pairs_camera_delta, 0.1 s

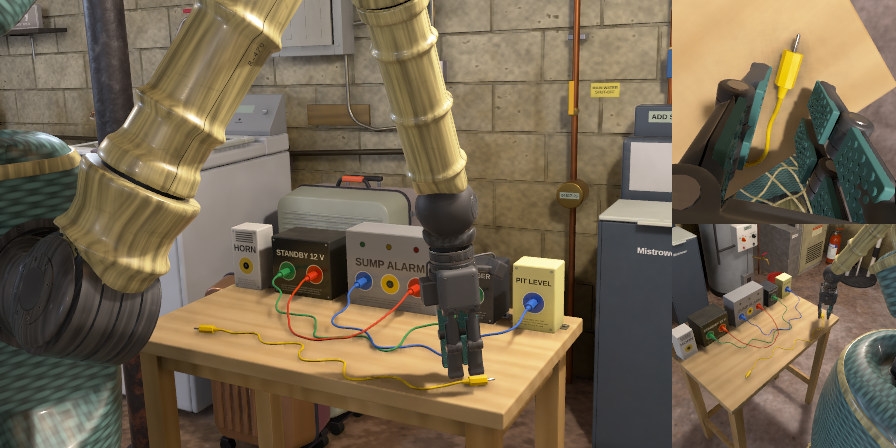R 186 199 1177, 13 97 22, 8 21 -97, 30. Camera 507, -5 -97 -22

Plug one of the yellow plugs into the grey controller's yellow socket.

position x=+5 y=+7 z=+4 rotation rx=+0.0 ry=-0.4 rz=-0.1
